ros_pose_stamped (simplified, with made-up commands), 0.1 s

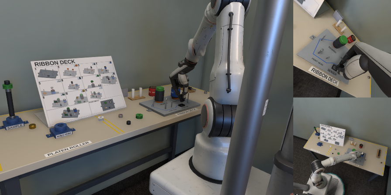R 487 -374 76, -18 -16 -97, 98 -11 -16, 2, tips 22 49 176, 23 80 178, 9 64 89, -14 61 79, -31 60 72. Base. Camera -204 604 450, 67 -67 -32, -70 -71 5
pose: {position: {x: 0.4873, y: -0.3743, z: 0.0760}, orientation: {x: -0.736, y: -0.666, z: 0.123, w: 0.001}}
gripper: {position: 0.0023}
thumb: {thumb_x: 0.0217, thumb_y: 0.0487, thumb_z: 0.1760}
index: {index_x: 0.0233, index_y: 0.0801, index_z: 0.1778}
middle: {middle_x: 0.0093, middle_y: 0.0644, middle_z: 0.0887}
ring: {ring_x: -0.0142, ring_y: 0.0610, ring_z: 0.0793}
little: {little_x: -0.0312, little_y: 0.0596, little_z: 0.0721}
base: {forward: 0.0000, left: 0.0000, turn_left: 0.000}

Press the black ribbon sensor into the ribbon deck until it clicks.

pose: {position: {x: 0.4869, y: -0.3751, z: 0.0685}, orientation: {x: -0.736, y: -0.666, z: 0.124, w: -0.002}}
gripper: {position: 0.0002}
thumb: {thumb_x: 0.0238, thumb_y: 0.0652, thumb_z: 0.1711}
index: {index_x: 0.0256, index_y: 0.0651, index_z: 0.1725}
middle: {middle_x: 0.0092, middle_y: 0.0644, middle_z: 0.0884}
ring: {ring_x: -0.0146, ring_y: 0.0610, ring_z: 0.0793}
little: {little_x: -0.0307, little_y: 0.0596, little_z: 0.0721}
base: {forward: 0.0002, left: 0.0000, turn_left: 0.000}
